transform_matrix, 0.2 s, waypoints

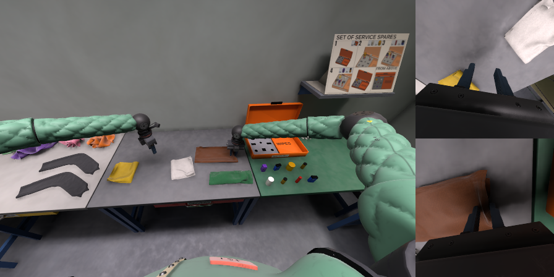R 754 -242 813, 1 3 -100, -9 -100 -4, 23. L 730 281 942, 0 0 -100, -78 -63 0, 44. Base. Head -5 44. Camera 146 -6 1582, 71 -6 -70, -9 -100 0
right matrix: 0.996 -0.087 0.005 0.754 -0.087 -0.996 0.035 -0.242 0.002 -0.035 -0.999 0.813; gripper: 0.023
left matrix: 0.629 -0.777 -0.004 0.730 -0.777 -0.629 0.000 0.281 -0.002 0.003 -1.000 0.942; gripper: 0.044
base: 0.000 0.000 0.000
head: -0.087 0.767

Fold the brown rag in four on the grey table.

right matrix: 0.995 -0.099 -0.001 0.753 -0.099 -0.994 0.038 -0.238 -0.004 -0.038 -0.999 0.810; gripper: 0.013
left matrix: 0.629 -0.777 -0.003 0.731 -0.777 -0.629 -0.001 0.281 -0.001 0.003 -1.000 0.942
head: -0.090 0.769
